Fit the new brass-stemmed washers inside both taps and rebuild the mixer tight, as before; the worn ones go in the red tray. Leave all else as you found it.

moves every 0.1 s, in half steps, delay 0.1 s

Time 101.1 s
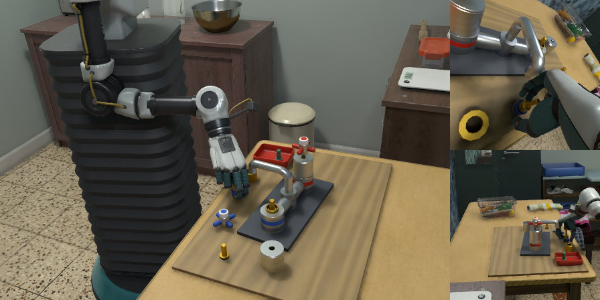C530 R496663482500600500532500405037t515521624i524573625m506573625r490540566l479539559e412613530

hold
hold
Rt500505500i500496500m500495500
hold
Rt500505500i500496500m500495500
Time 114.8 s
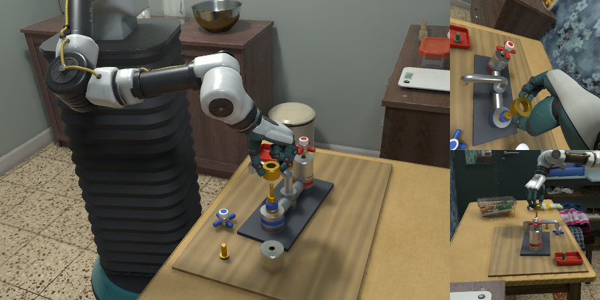C530 R516629449500600501591500541030t515524624i524570625m506569625r490542556l478542551e420580466

R500534500
R499532504500496500500
R499528504500498500500
R499520502
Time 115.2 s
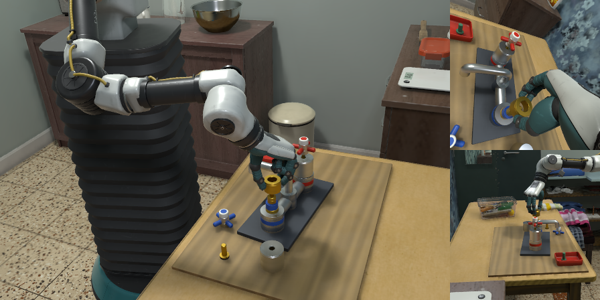C530 R516637448500600501590500544030t515524624i524570625m506569625r490542556l478542551e423584469

R499508502
hold
hold
hold
hold
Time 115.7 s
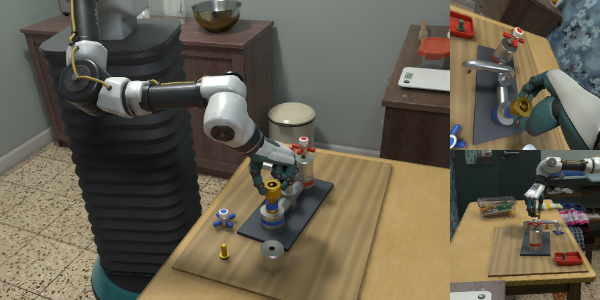C530 R516639448500600500590500544030t515524624i524570625m506569625r490542556l478542551e424585471

hold
R498494501
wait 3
R499498504500498500500
R499502504500492500500
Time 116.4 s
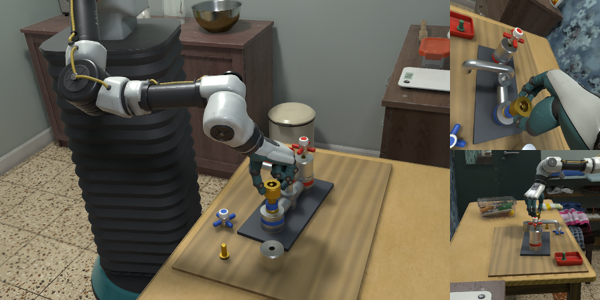C530 R516639448500600500590500544030t515524624i524570625m506569625r490542556l478542551e424585470

R498506501500484500500
R498508501498476499500
R499508502500470500500
R499506502500468500500
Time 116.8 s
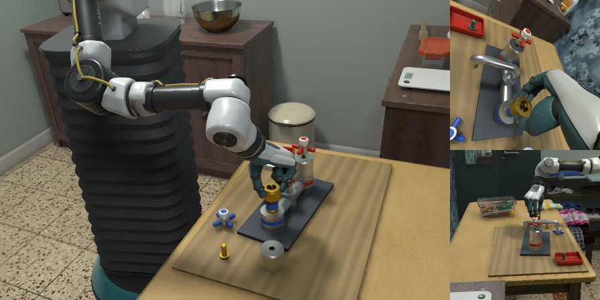C530 R515641448500600500583500556030t515524624i524570625m506569625r490542556l478542551e427585471

R501506502500468500500
R499506502500468500500
R499506502500468500500
R497506503500468500500
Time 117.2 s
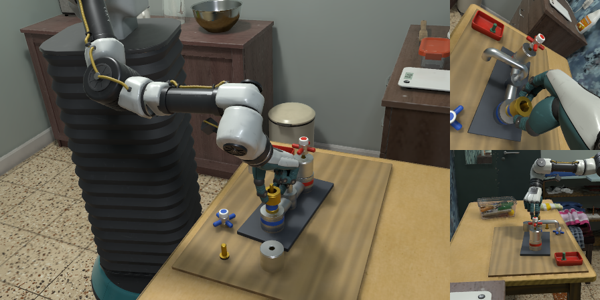C530 R516643448500600500568500574030t515524624i524570625m506569625r490542556l478542551e436585473

R499506504498468499500
R499506502498468499500
R499506502500470500500
R497506503499472502500
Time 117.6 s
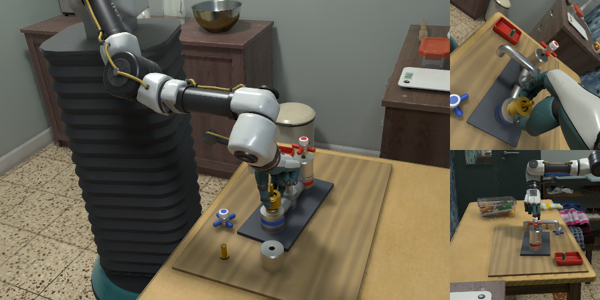C530 R516646448501600500549500587030t515524624i524570625m506569625r490542556l478542551e446583476

R497506503499476502500
R497506503500486500500
R497504503500494500500
R497504503
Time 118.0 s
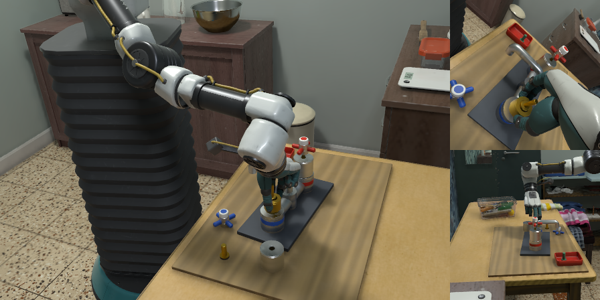C530 R516648448500600501536499593030t515524624i524570625m506569625r490542556l478542551e456579478

R499500504
R497500503
R497496503
hold
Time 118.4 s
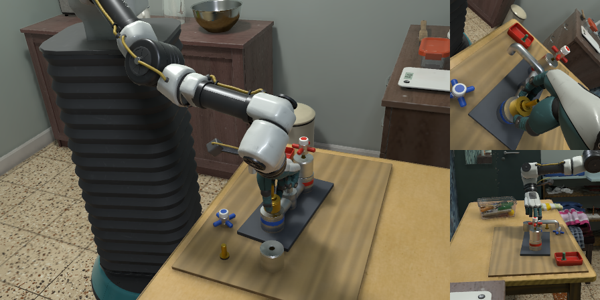C530 R516649448500600500536500593030t516524624i524570625m506569625r490542556l478542551e458578479

hold
hold
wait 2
R498496501498524499500
R498496501498546499500
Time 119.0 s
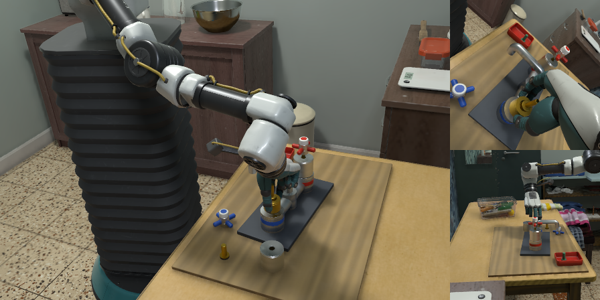C530 R516648448500600500536500593030t516524624i524570625m506569625r490542556l478542551e458578478

R496496501498564499500
R498498501500580500500
R498498501501590498500
R498496501501588498500
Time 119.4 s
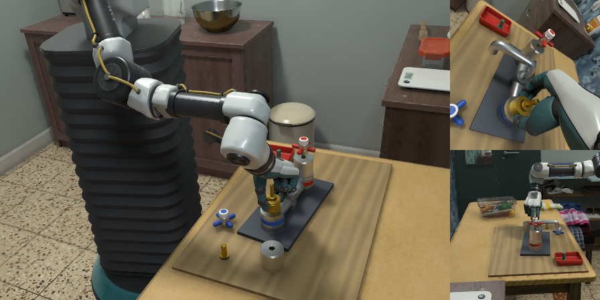C530 R516649448499600499572501570030t515525624i524570625m506569625r490542556l478542551e438587475

R499496504501584498500
R499496502501582498500
R499496502499582498500
R499496502498582499500
